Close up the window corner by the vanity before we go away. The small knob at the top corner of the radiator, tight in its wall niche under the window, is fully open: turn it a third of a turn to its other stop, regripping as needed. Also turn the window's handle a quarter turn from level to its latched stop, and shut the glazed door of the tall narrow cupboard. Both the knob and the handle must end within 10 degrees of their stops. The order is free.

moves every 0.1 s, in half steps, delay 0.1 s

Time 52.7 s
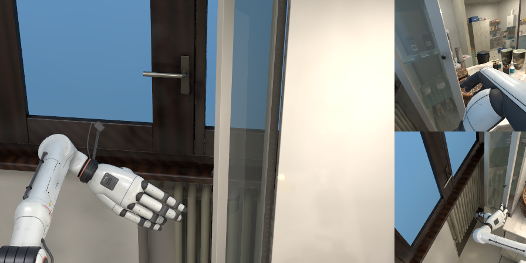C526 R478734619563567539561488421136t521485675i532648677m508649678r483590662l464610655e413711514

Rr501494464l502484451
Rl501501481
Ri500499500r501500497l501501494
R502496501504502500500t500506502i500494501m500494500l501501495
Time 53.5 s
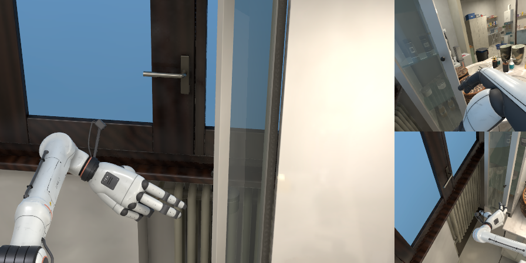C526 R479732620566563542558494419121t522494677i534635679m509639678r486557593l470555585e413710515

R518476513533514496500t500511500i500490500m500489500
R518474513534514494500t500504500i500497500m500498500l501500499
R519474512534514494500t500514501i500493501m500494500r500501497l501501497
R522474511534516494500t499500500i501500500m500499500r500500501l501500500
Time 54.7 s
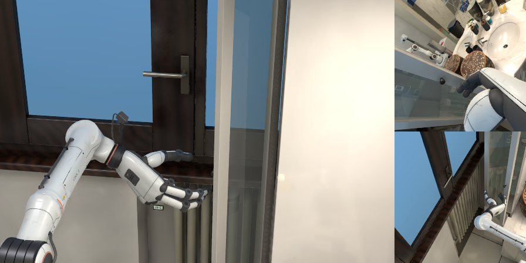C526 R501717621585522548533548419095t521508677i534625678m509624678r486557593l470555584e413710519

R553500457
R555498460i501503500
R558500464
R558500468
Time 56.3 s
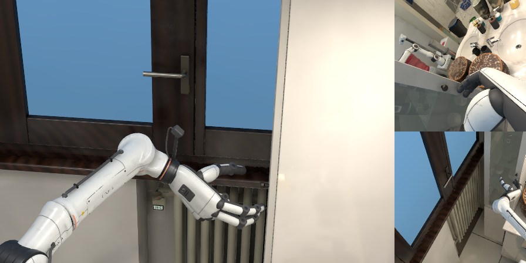C526 R533717604585522548533549420095t521508677i534625678m509625678r486557593l470555584e411711515

R446482509512482508500t500511500i500489500m500488500
R441480516517476511500t500510500i500488500m500488500
R439480524520474514500t500510500i500488500m500487500
R438480530522472515500t500509500i500489500m500494500
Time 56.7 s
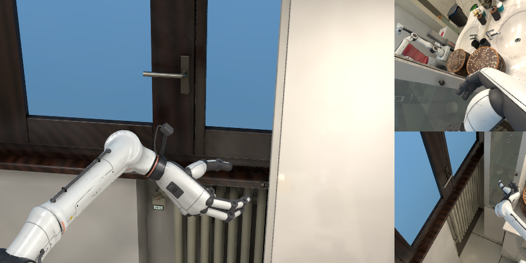C526 R523714607577521560539558428074t521518677i534614678m509613678r486557593l470555584e407711508

R440478535522470515500t500509500i500494500m500494500
R443480539522468513500t500500499m500497499
R447480541522470513500t500509498i499494499m500492498r500501498l501501498
R446480542522470513500t500502500i500499500m500499500r500500501l501500500
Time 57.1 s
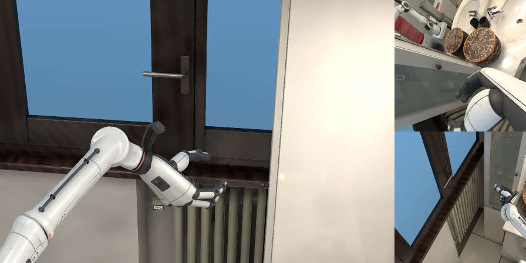C526 R509709616561517577545573448056t522527677i534604678m508604678r486557593l470555584e403713501

R448480546522470513500t500508499i499496499m500497499r500500499l500500499
R448482550525470512500t500499501i500502500m500503501r500500501l500500501
R450482551525470512500i500502500
R451482554525472512500r500500501
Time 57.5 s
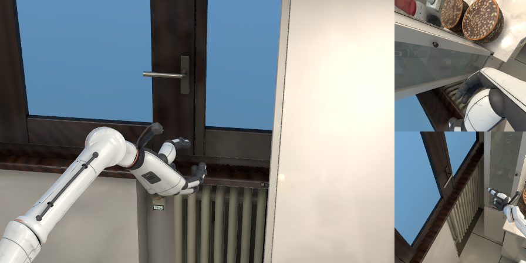C526 R496704627543507590545584471047t522532676i533601677m508601677r486557593l470555584e401714497

R452480557527472513500
R451480558527472513500
R453480559527474513500
R456480563528478516500
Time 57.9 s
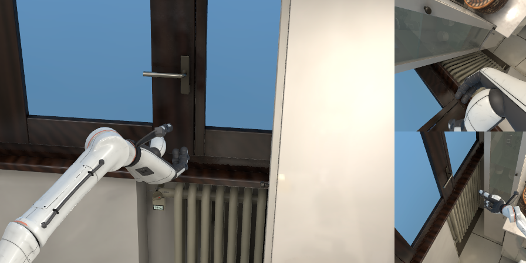C526 R483699641523490597538592500052t521530677i534603678m509603678r486557594l470556584e401714498

R457480564528478516500
R457480568530478517500
R459478569531480520500
R463478571529484519500
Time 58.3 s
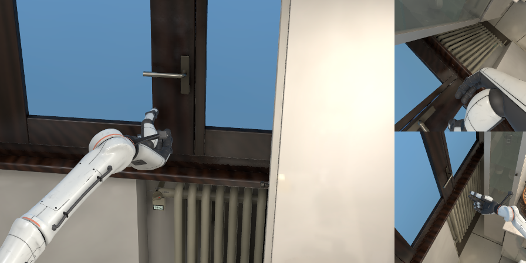C526 R473693655512472595524594525052t521530677i534603678m509603678r486557594l470556584e404712502

R468476569527486518500
R474478565526490520500
R486480551522494515500
R494482539515494510500
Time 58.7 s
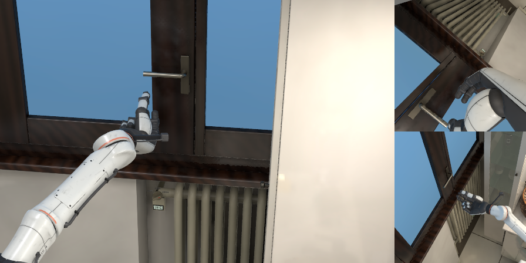C526 R467687669510455589508589544052t521530677i534603678m508603678r486557594l470556584e409711508

R498490521508496506500
hold
hold
hold
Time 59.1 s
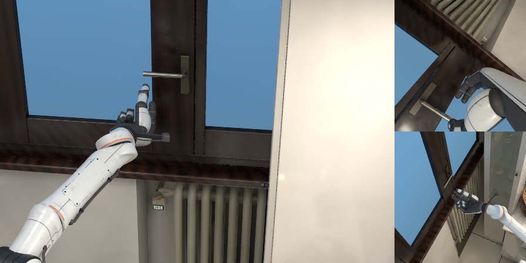C526 R466685673511451586504587549052t521530677i534603678m508603678r486557594l470556584e410711511

hold
hold
R503492508t500506500i500496500m500495500
R505486521
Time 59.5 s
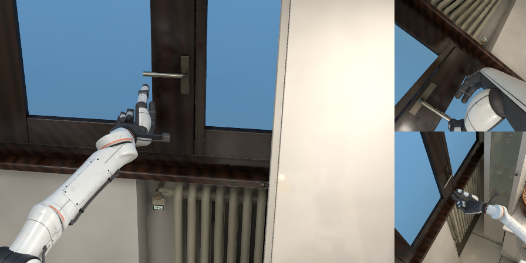C526 R466685673510451587504587549052t521530677i534603678m508603678r486557594l470556584e410711511

R510480534501502498500i500496500m500495500
R514476540t500505500i500496500m500495500
R513472542501502498500i500496500m500495500
R514474540501502498500t500504500i500496500m500495500
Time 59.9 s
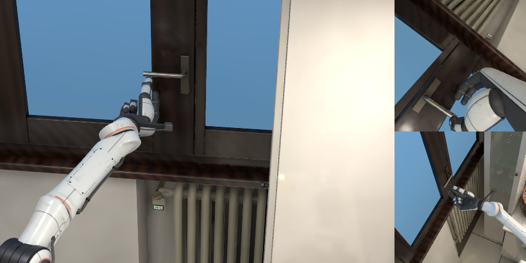C526 R469681681511451586505587549038t522537677i534598678m508596678r486557594l470556584e413710518

R511474537t500504500i500496500m500495500
R506478532t500505500i500496500m501495500
R503480526t500505500i500496500m501495500
R502484523t499504500i500496500m500495500
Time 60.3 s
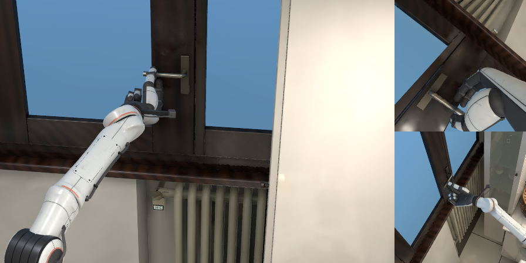C526 R471676690511451586506587549027t522542677i534593678m509590678r486557594l470556584e417711527

R503488517t499504500i500496500m500494500
R503490513t500505500i500496500m500494500
R501490507t500505500i500496500m500494500
R500492504t500505500i500496500m500494500
